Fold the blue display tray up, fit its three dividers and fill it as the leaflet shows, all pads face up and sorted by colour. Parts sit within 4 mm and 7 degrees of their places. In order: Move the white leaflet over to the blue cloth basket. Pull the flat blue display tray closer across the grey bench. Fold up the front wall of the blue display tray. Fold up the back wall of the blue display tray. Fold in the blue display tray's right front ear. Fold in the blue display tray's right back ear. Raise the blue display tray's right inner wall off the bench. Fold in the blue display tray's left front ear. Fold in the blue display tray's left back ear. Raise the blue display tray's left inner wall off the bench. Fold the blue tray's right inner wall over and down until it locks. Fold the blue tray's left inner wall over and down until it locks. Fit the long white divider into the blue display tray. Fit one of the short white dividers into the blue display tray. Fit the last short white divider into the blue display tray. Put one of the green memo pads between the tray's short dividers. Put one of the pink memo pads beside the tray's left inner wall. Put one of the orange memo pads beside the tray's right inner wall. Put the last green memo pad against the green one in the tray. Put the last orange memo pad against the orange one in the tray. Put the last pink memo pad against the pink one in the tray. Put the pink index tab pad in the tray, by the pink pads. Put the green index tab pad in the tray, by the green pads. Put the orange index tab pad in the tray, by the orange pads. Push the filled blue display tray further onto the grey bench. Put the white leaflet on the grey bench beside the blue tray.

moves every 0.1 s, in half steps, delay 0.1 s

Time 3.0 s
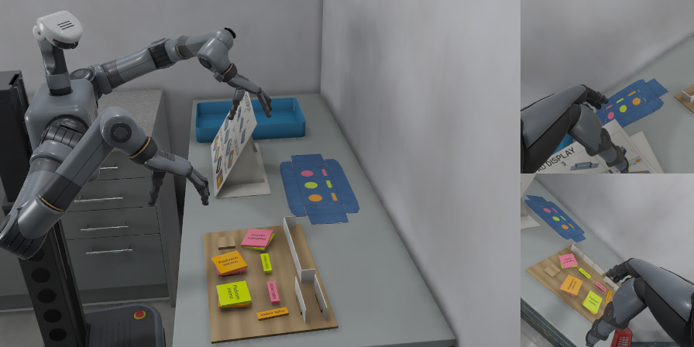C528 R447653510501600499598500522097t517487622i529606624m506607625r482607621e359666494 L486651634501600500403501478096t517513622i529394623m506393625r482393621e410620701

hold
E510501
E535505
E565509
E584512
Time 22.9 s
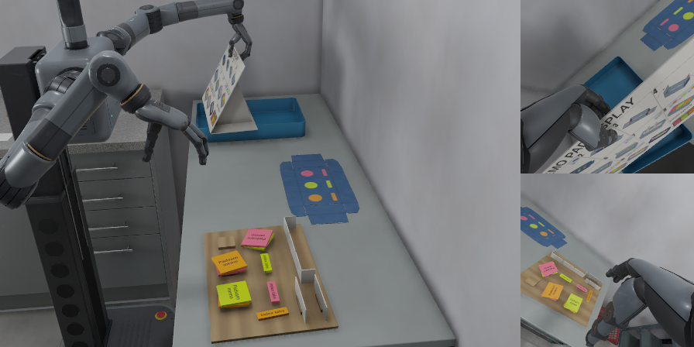C528 R450620500500600499600500509097t517487622i529606623m506607625r482607621e361633495 L468646784453588496412453491027t516474623i526430625m506431625r486432621e392599742

Lr500498500
hold
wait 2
L504464500500500496500t500506500i501495500m500495500r500495500
L508430496500500492500t500511500i501489500m500489499r499489500
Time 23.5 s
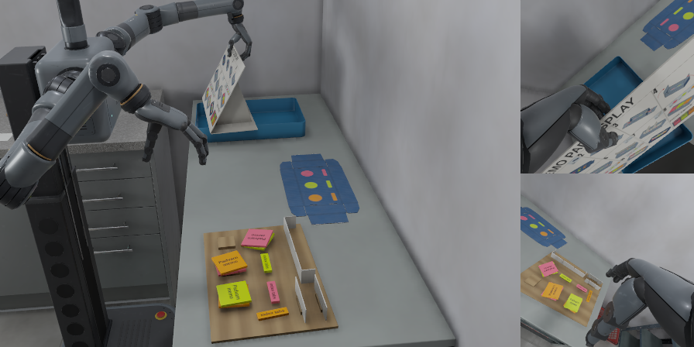C528 R450620500500600499600500509097t517487622i529606623m506607625r482607621e361633495 L468645784453588496412453491028t516476623i526431624m506430625r485430621e392598742

L509426476500500490500t500516500i501484500m500484499r499487500
L511440452502500492500t500518500i502483500m500483500r499485500
L510462426t500518500i502483500m500483500r498483500
L509486406r499487500
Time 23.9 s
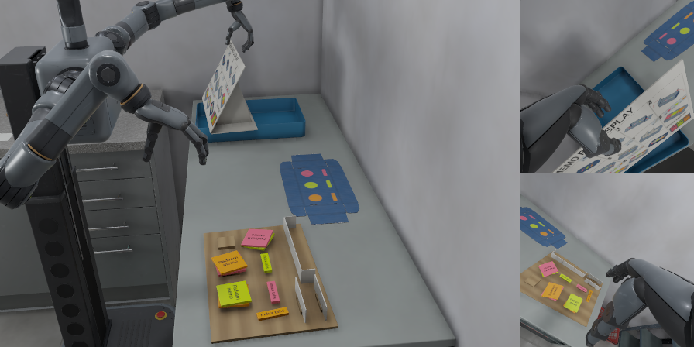C528 R450620500500600499600500509097t517487622i529606623m506607625r482607621e361633495 L471631776459591497409459491065t516494624i527412625m506412625r484414621e388594743

L509496398m500494500
L511498398
L511498396
L509496396498500498500
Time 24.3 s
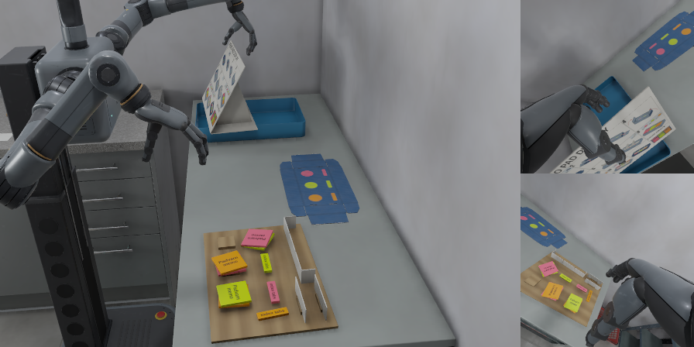C528 R450620500500600499600500509097t517487622i529606623m506607625r482607621e361633495 L473629754459591497409459491083t516503623i528404625m506404625r483404621e383592743

L509496396
L509496398e508496498
L509496398e518494495
L509496398e524502495
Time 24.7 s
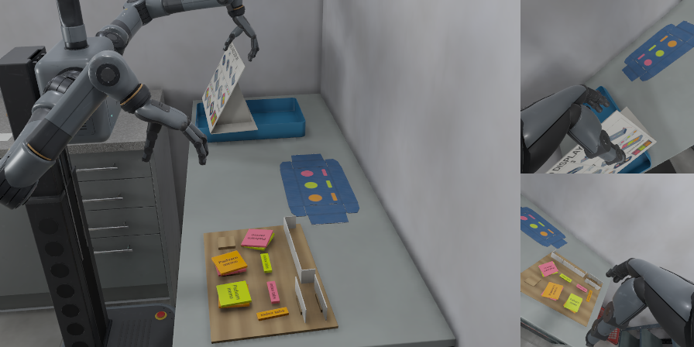C528 R450620500501600499600500509097t517487622i529606623m506607625r482607621e361633495 L475629731460592497409460491083t516503623i528404625m506404625r483404621e385591743

L509496396e530508495
L509496406
L506498442
L501500480
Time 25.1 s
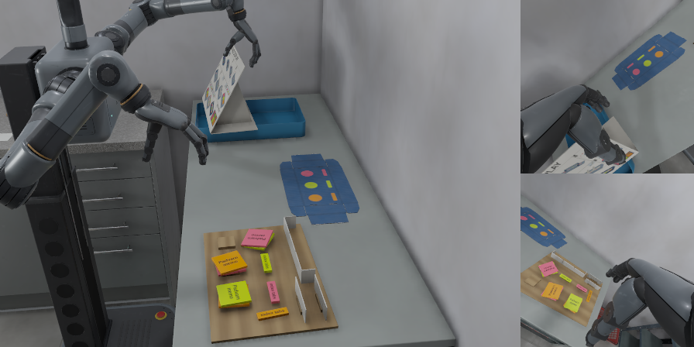C528 R450620499500600499600500509097t517487622i529606623m506607625r482607621e361633495 L477628710460591497409460491083t516503623i528404625m506404625r483404621e391592742

hold
L498500504
R500500502
hold
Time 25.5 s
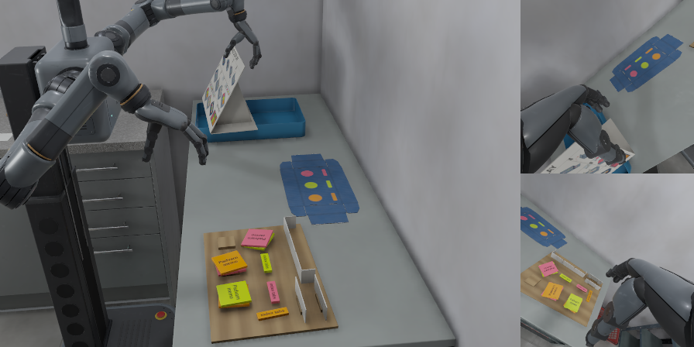C528 R450620500501600499600500509097t517487622i529606623m506607625r482607621e361633495 L477628709460591496409460491083t516503623i528404625m506404625r483404621e391592742

R500500498 Lm500501500
Lt500502500i500497500m500514498r501507500
Lt501506500i501494500m500539483r503533492
Lt501508499i501492500m500546465r504552470
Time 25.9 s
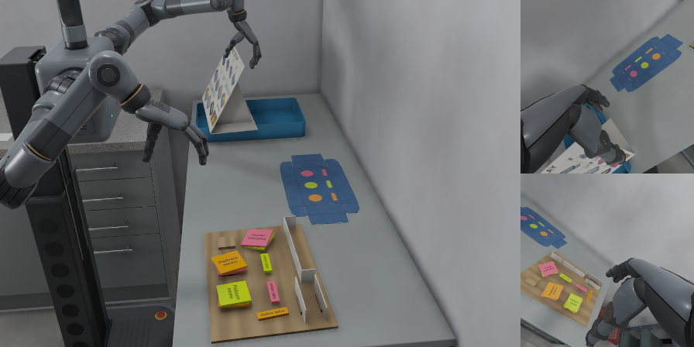C528 R450620499500600499600500509097t517487622i529606623m506607625r482607621e361633495 L477628709460591496409460491081t516505623i528402625m506412623r483408621e391592742

Lt501507498m500535455r503544452
Lt500504499r501522457
Lr500505476
Lm500501495r500501491
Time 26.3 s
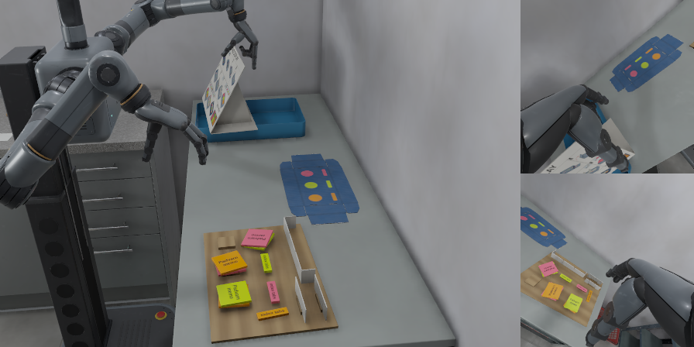C528 R450620500500600499600500509097t517487622i529606623m506607625r482607621e361633495 L477628709460591496409460491070t517513622i529396624m506456578r487459572e391592742

hold
Rm500499500 Lm500500499r500500498
Rm500485500r501492501
Rm500453486r503463497
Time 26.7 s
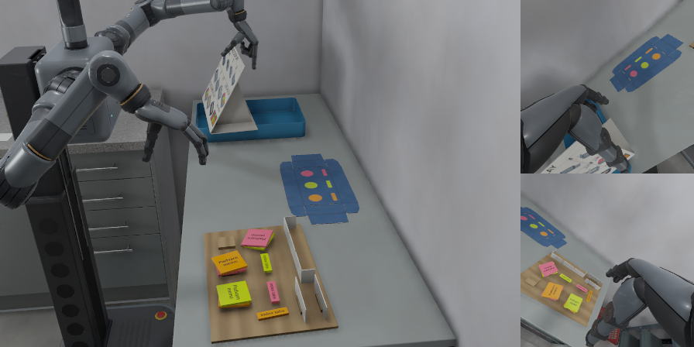C528 R450620500500600499600500509097t517487622i529606623m506606625r482607621e361633495 L477628709460591496409460491070t517513622i529396624m506456575r487460567e391592742

Ri500499500m500445466r505438472
Rm500458454r504446451
Rm500482465r502472455
Rr500494475
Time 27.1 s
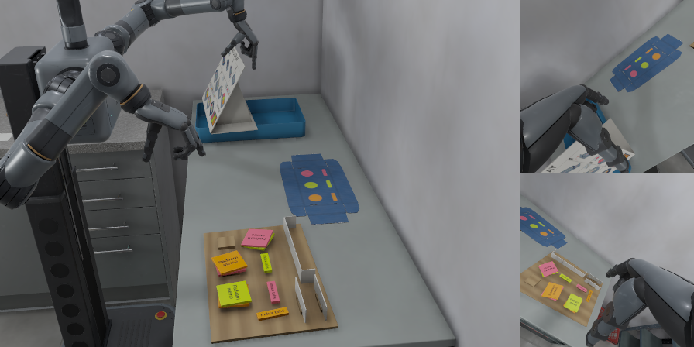C528 R450620499500600499600500509073t517487622i529605624m506547585r487541585e361633495 L477628709460591496409460491070t517513622i529396624m506456575r487460567e391592742

Rm500498494r500498492
Rr500500495
R504506508r500501496 L506508498500502498500
R515514520500498500500 L514520494500504496500
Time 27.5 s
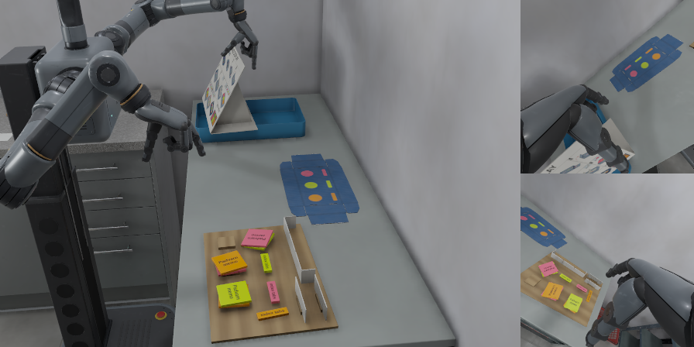C528 R450620500501600499600500509071t517487622i529605624m506544575r487539569e361633495 L477628709460592496409460491070t517513622i529396624m506456575r487460567e391593742

R531528539500496500500 L528540487502506492500
R548544559500496500500 L545560481502508488500
R556552572500494498500 L557574476500510488500
R560554576500494498500 L559580474500510486500
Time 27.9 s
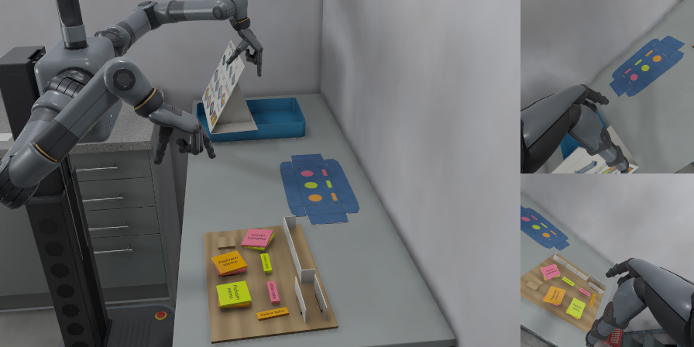C528 R458628510500600499599500512071t517487622i529605624m506544575r487540567e363632494 L485638706466594499406466496070t517513622i529396624m506456575r487460567e397598741

R558556576500494498500 L559580472500510484500
R556556576500494498500 L559580472500510484500
R556554576502494498500 L557580472500512484500e534540487
R560554576502494496500 L557580474500512484500
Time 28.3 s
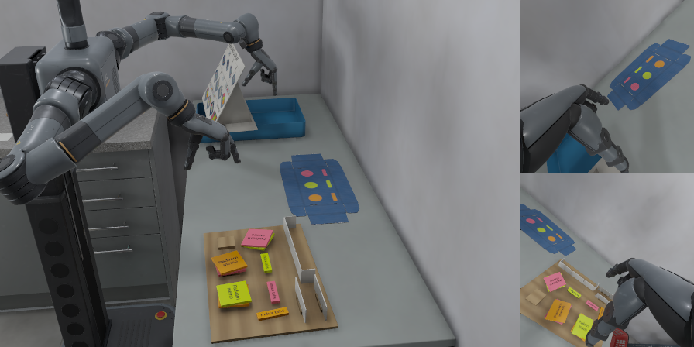C528 R471640527501600499599500517071t517487622i529605624m506544575r487540567e371626492 L498656700475597501403475504070t517513622i529396624m506456575r487460567e405607738

R560556576502492496500e556446492 L559580474500510484500
R560556578502492496500 L559582474500510484500
R556550572500494496500e566418500 L555574476498510484500
R548542559500496498500e564448504 L547564481498508486500
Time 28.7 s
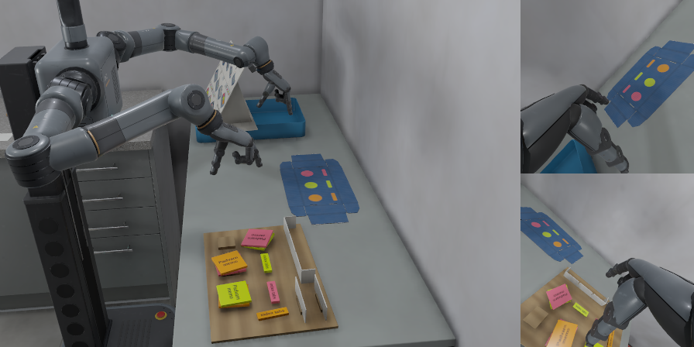C528 R484652544502600500597498523071t517487622i529605624m506544575r487540567e385610491 L511673694486599502402486512070t517513622i529396624m506456575r487460567e412618732

R541538549502496498500 L541556483500508488500
R546542557504496496500e569576518 L541560481500508488500
R554550568502494496500e577608530 L547566479498508486500
R560554576500494498500 L551568478498510486500
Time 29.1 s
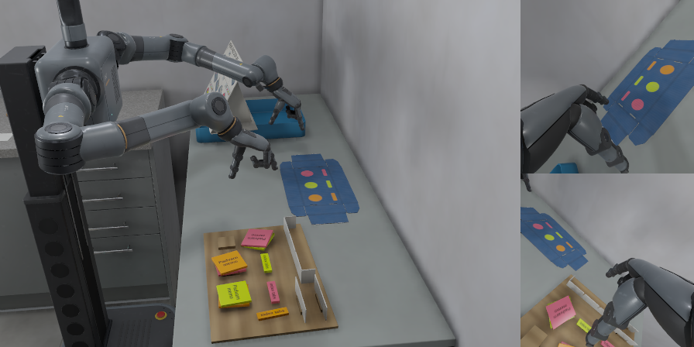C528 R494662556502600500597498526071t517487622i529605624m506544575r487540567e400622495 L521687690494600501402494518070t517513622i529396624m506456575r487460567e418626726

R562554580500494498500 L551568482498508486500
R561554582502492496500 L544566487498506488500
R559554582502492496500 L532564489498506490500
R556554578500494498500 L520562491498504492500
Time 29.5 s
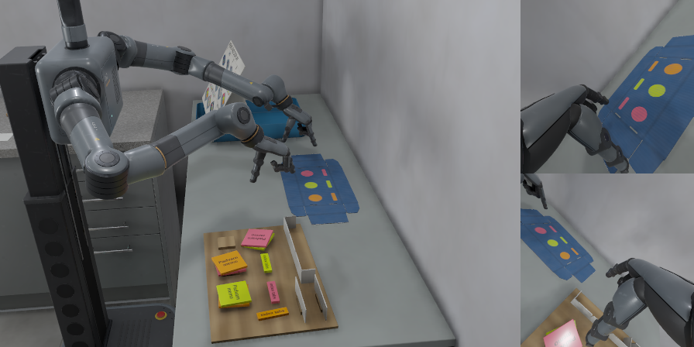C528 R508674574503600501595497531071t517487622i529605624m506544575r487540567e417637508 L532702686503600500403503525070t517513622i529396624m506456575r487460567e424634716

R558554576500494498500 L512560496
R558554574500494496500 L506550500
R554550570500494496500 L502536500
R550546567502494498500 L500520500
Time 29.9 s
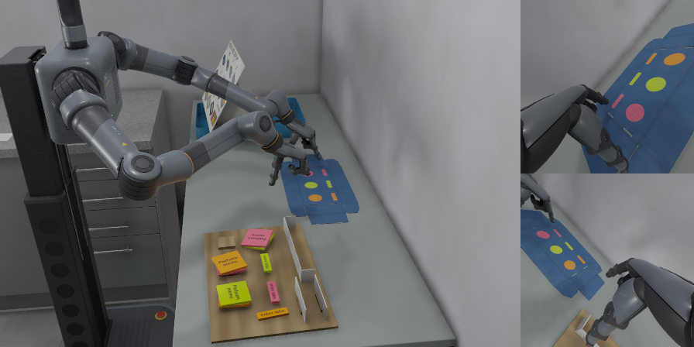C528 R520686590504600500593497535071t517487622i529605624m506544575r487540567e429645524 L535714685505600499403505526070t517513622i529396624m506456575r487460567e425639709

R548544563502494498500
R548544561500496496500
R548544561500496496500
R546546559502496498500
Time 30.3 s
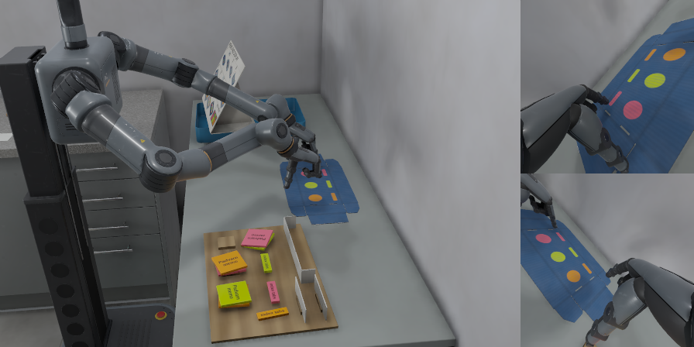C528 R531696604504600501592496539071t517487622i529605624m506544575r487540567e437647540 L534715685505600499403505526070t517513622i529396624m506456575r487460567e425640709

R540550551502496498500
R529556535
R517560518500498498500
R506554506 L498498498
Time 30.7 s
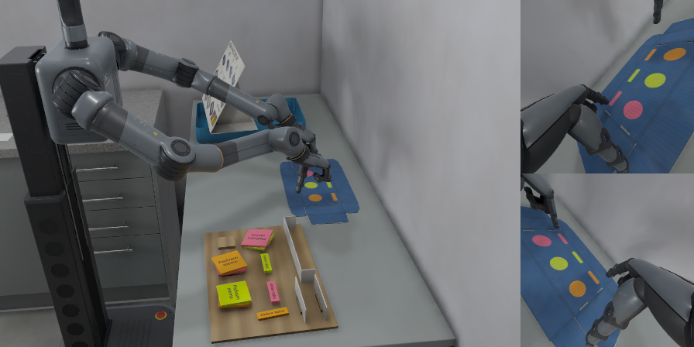C528 R538708614504600501591495542071t517487622i529605624m506544575r487540567e440648554 L535715685505600499403505525070t517513622i529396624m506456575r487460567e425640709

R500540500
R498522498
R500508498
R500502500
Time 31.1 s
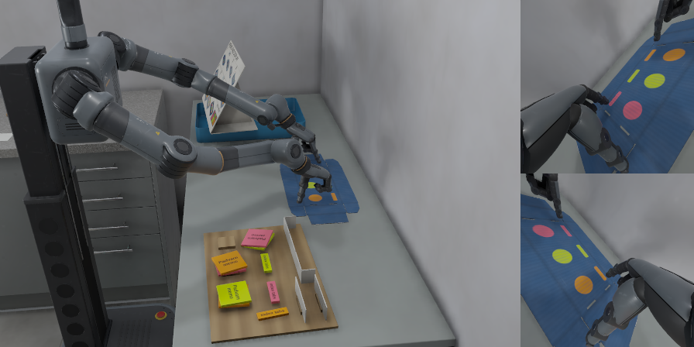C528 R538715614505600501590495542071t517487622i529605624m506544575r487540567e439650557 L534715684505600499403505526070t517513622i529396624m506456575r487460567e425640709

hold
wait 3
R500500502
hold
hold
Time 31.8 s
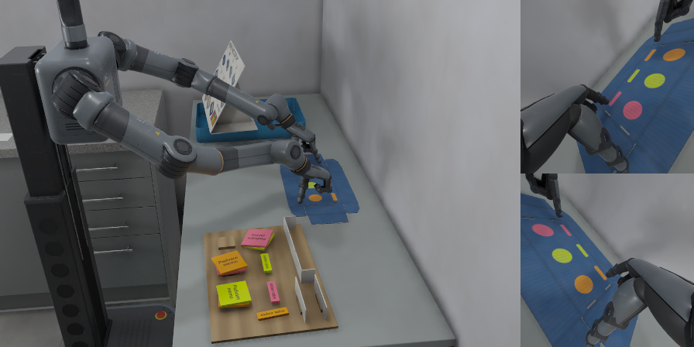C528 R538716614505600501590495542071t517487622i529605624m506544575r487540567e439650557 L534715684505600499403505526070t517513622i529396624m506456575r487460567e425640709

hold
R500510498 L496510498
R496530496 L492528494
R496538496 L492536494
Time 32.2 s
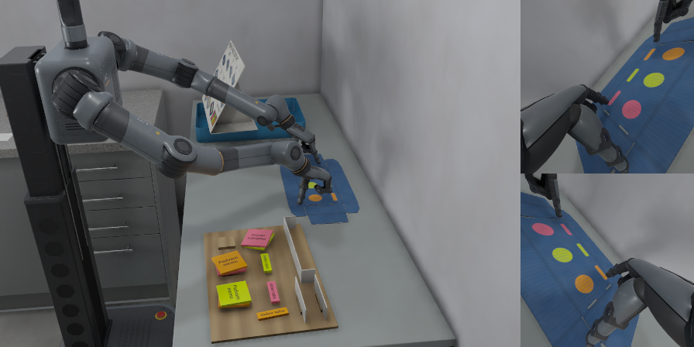C528 R538718614505600501590495542071t517487622i529605624m506544575r487540567e439651558 L534718684505600499403505526070t517513622i529396624m506456575r487460567e425641708

R498532498 L496532498
R500520500 L498522502
R500512500 L498514500
R494510500 L492512502
